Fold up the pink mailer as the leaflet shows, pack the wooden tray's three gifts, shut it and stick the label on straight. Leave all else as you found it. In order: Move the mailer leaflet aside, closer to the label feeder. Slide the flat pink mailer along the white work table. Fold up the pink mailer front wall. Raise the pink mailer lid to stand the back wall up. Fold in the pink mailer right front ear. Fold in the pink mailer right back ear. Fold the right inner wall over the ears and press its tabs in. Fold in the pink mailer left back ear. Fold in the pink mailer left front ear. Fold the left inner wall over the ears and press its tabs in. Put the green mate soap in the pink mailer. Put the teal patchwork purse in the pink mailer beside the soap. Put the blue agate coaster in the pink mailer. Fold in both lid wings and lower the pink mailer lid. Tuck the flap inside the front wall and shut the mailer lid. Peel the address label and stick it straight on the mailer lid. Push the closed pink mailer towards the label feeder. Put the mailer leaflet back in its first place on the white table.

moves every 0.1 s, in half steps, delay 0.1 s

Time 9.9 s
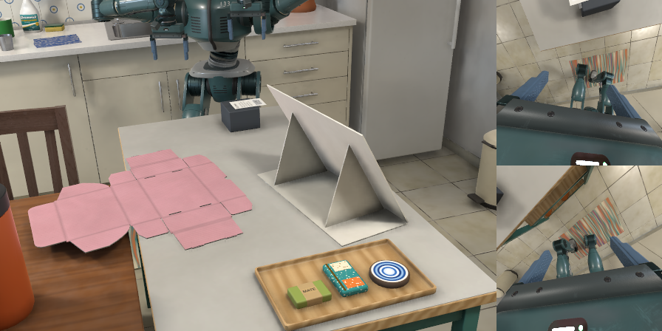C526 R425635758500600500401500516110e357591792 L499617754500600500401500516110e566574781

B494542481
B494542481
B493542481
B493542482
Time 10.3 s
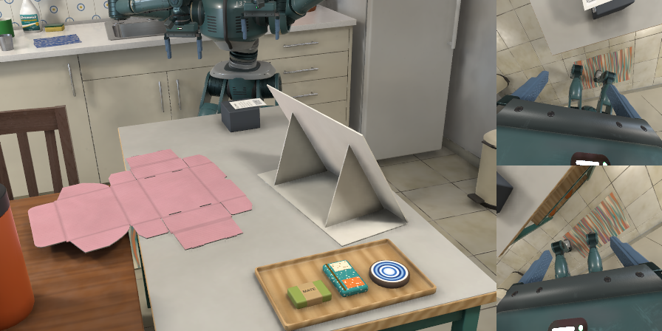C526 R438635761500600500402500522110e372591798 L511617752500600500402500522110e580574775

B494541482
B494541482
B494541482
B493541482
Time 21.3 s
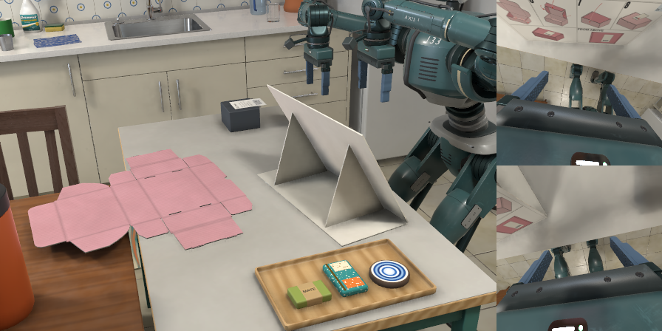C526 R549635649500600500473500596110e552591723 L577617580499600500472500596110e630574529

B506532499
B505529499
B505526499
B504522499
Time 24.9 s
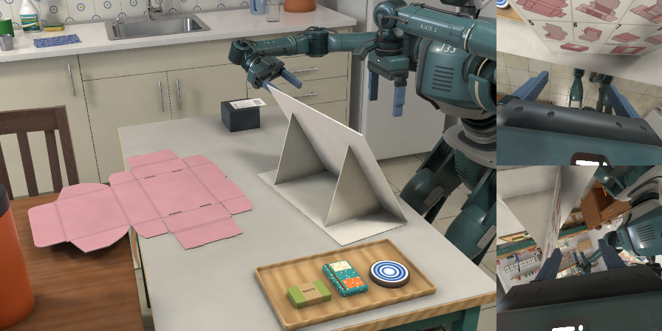C526 R528629631568537437571485569069e554612704 L578617557499600500473500596110e631573505

R469498477493524471500
R469498474493524471500
R468498473496524471500
R467500468496524471500
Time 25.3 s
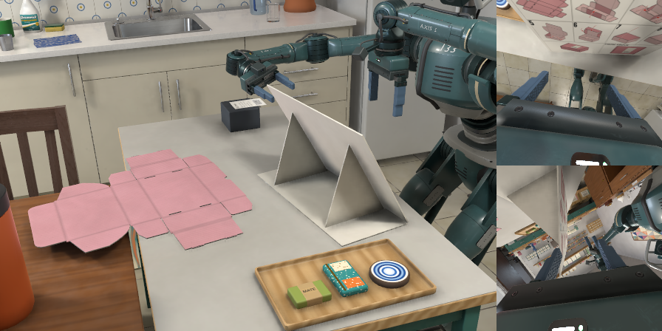C526 R522629626562520424578471556069e554617701 L578617557499600500473500596110e631573505

R467500468496524471500
R469502471496522474500
R475500474496520477500
R479500479497516481500
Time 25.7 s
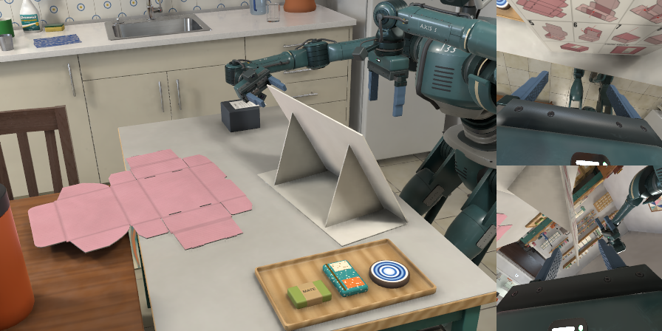C526 R515629619551506414579456544069e554621699 L578617557499600500473500596110e631573505

R484500485498512489500
R492500491
hold
R500500500500500500500
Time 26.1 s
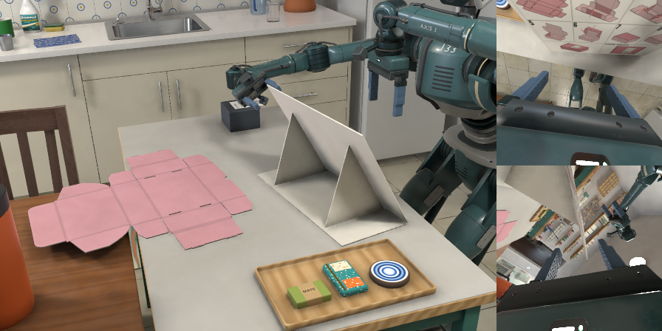C526 R511629616544500410578449538069e554623698 L578617557499600500473500596110e631573505

hold
R502500496500500500483
R517498477e499494508
R532496455500500500473
R536496444
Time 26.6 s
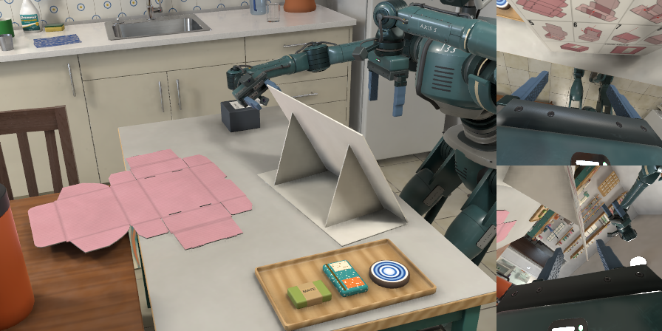C526 R513628614544500410578449538059e554622699 L578617557499600500473500596110e631574505

R533496444500500500484
R529498448
R524500452500500500497
R518500463
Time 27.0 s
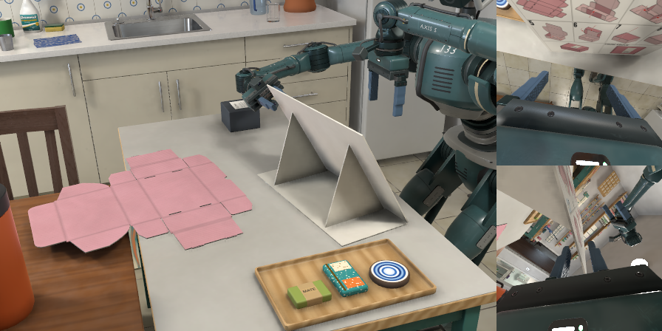C526 R520628602544500410578450538034e554623698 L578617557499600500473500596110e631574505

R513500475
R508500488
hold
hold
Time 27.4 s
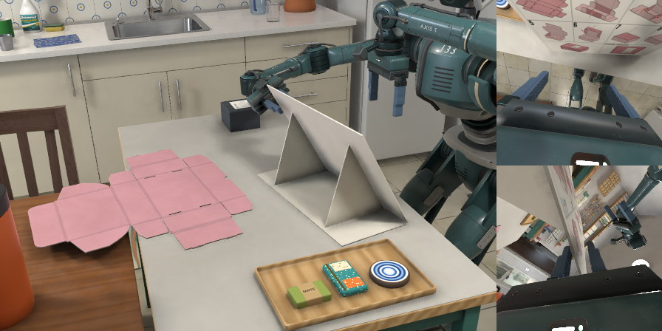C526 R523628596544500410578450538031e554624696 L578617557499600500473500596110e631574505

R497500500500500500470
hold
R500500500
hold
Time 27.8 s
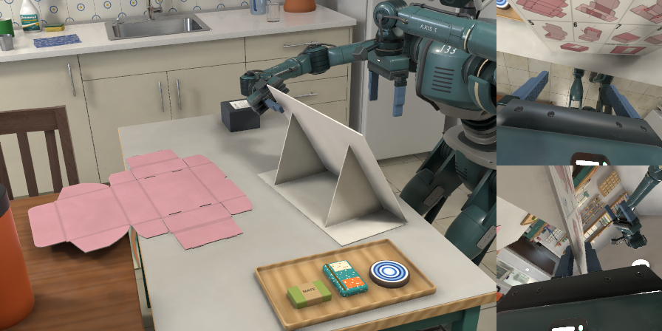C526 R522628596544500410578449538017e553624696 L578617557499600500473500596110e631574505

hold
hold
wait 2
R499500499
R497494500
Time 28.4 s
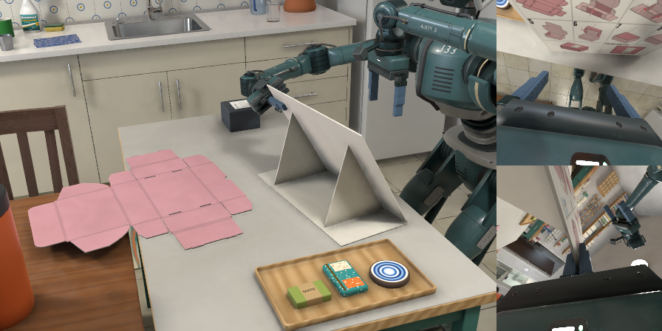C526 R523627596544499410577450538003e554624695 L578617557499600500473500596110e631574505

R499490499
R500486500
R501486501
R499488501
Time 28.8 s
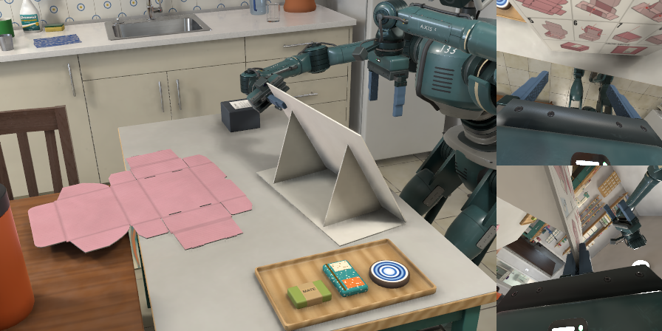C526 R523626596544501410578450537003e553623696 L578617557499600500473500596110e631574505

R500492500497500497500
hold
hold
R499480501
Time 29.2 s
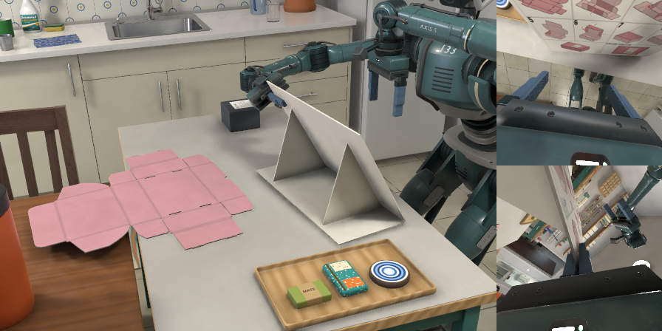C526 R523625596544501410578449537003e553622696 L578617557499600500473500596110e631574505

R496464504495502497500
R489458512492506497500
R483468520493510495500
R477472526495512497500
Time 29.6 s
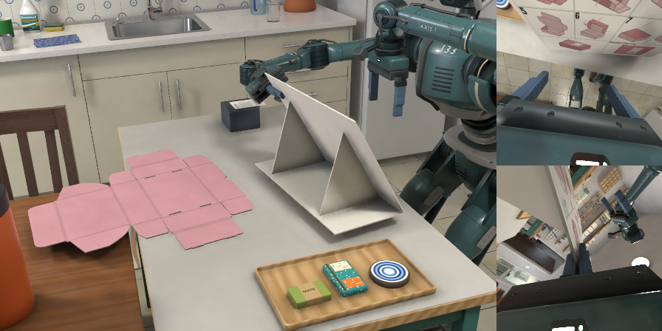C526 R521619598541499409579449536003e553620697 L578617557499600500473500596110e631574505

R477476523495512497500
R485484516495508497500
hold
hold
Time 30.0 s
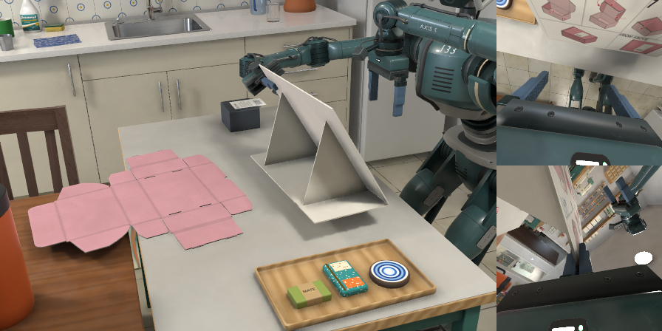C526 R517615602534497406580449531003e554619702 L578617557499600500473500596110e631574505

hold
hold
R476498524497512497500
R452498545497524497500e513494539
R440498559497530500500e517494546
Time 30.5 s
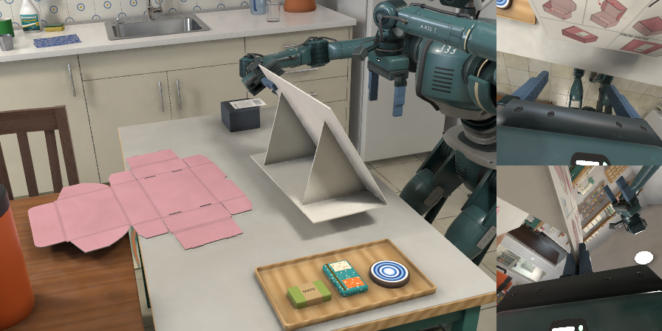C526 R515615603531497405581449528003e555619704 L578617557499600500473500596110e631574505

R440498556497528500500
R437500556499526499500
R436498557497528497500 L494502502499502501484
R438496557496528498500 L465520509495514507500
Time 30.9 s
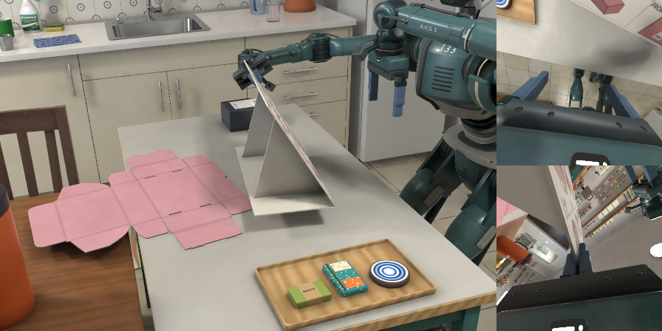C526 R502615615510498401585449510003e558618712 L578617557499600500473500596110e631574505

R438498557496528498500 L434538519491526514468
R436498557496528498500 L416548526486530518500
R435498560497528500500 L415548527486532518460
R438498560497528500500 L415548527487532519465
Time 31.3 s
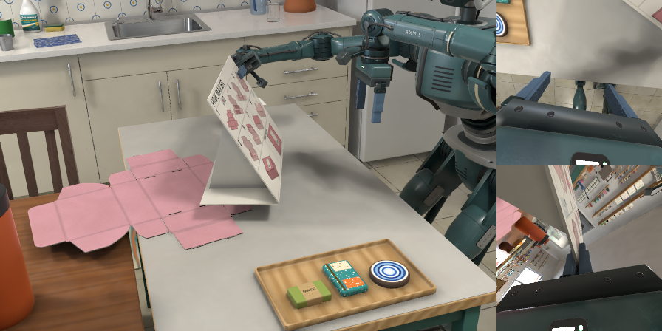C526 R489615628489498401585449492003e561618717 L566623560491599494488505599098e622574509

R440498559497528500500 L413548526487532519460e450510534
R441498560494528500500 L413548526487534519467e451510535
R444496563494526500500 L415544527487534519460
R445496565497528500500 L413546529486534520500
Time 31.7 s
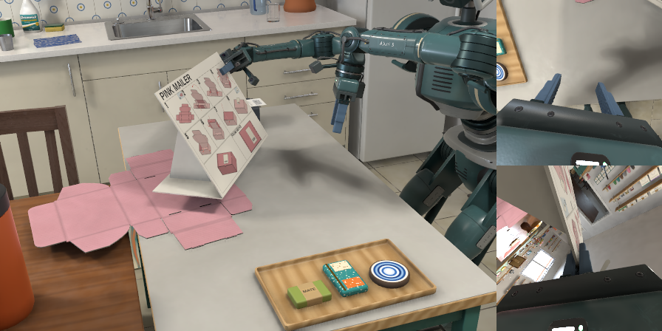C526 R476615640468497405582449474003e562618720 L548633565477597488510514598062e611577516

R448498565497528500500 L413548529486532520462
R451496565497528500500 L415548527487532519500
R455498567497528500500e506492513 L415544527487532519465e461526537
R459496568497528503500e509492516 L415544527487532519500e462526539
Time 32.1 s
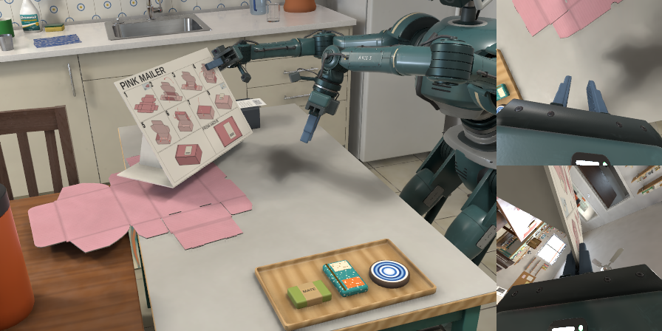C526 R464615655449498414574448457003e564618722 L530643571461591486531527591026e600582524

R463498570496528501500e510500515 L413544529487534519500e462532539
R467500572497526500500e513504515 L413546529487534519500
R470500572497526500500e513504515 L415546530486532520500
R476502575497528503500e513508518 L415546530486532520500
